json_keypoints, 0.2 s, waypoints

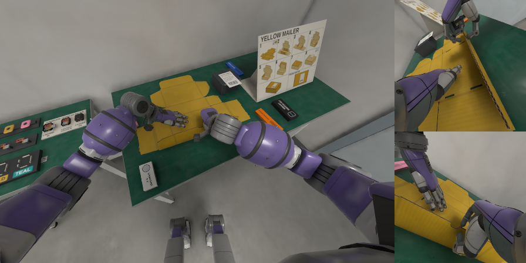R 463 -62 831, 14 3 -99, 98 14 14, 8, tips 17 31 105, 18 64 106, 6 44 68, -10 41 60. L 482 109 786, -8 15 -98, -52 84 17, 31, tips 55 -104 74, 27 -143 98, 3 -156 98, -17 -142 99. Base. Head -4 59. Camera 146 -5 1317, 52 -4 -86, -7 -100 0
{"right": {"points": [446.0, -65.3, 950.0, 449.1, -64.3, 829.2, 476.9, -60.2, 833.3], "thumb": [17.4, 30.6, 105.1], "index": [17.8, 63.7, 106.4], "middle": [6.4, 44.1, 67.9], "ring": [-9.9, 41.2, 60.5]}, "left": {"points": [491.9, 90.5, 903.8, 468.7, 130.2, 790.0, 495.0, 87.8, 781.2], "thumb": [55.4, -103.9, 74.4], "index": [26.9, -142.8, 98.2], "middle": [2.8, -156.3, 98.0], "ring": [-17.1, -142.4, 98.6]}, "base": [0.0, 0.0, 0.000], "head": [-0.069, 1.028]}

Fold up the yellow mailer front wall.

{"right": {"points": [418.4, -72.4, 944.2, 429.0, -69.9, 824.3, 449.3, -66.4, 828.0], "thumb": [18.3, 36.1, 104.2], "index": [18.9, 58.7, 105.4], "middle": [6.5, 44.1, 68.1], "ring": [-9.9, 41.2, 59.6]}, "left": {"points": [526.8, 97.8, 925.2, 500.6, 139.7, 814.1, 520.2, 108.0, 804.2], "thumb": [55.8, -103.8, 74.3], "index": [26.6, -143.0, 96.8], "middle": [4.3, -133.2, 118.9], "ring": [-17.1, -144.3, 97.4]}, "base": [-0.1, -0.4, 0.000]}
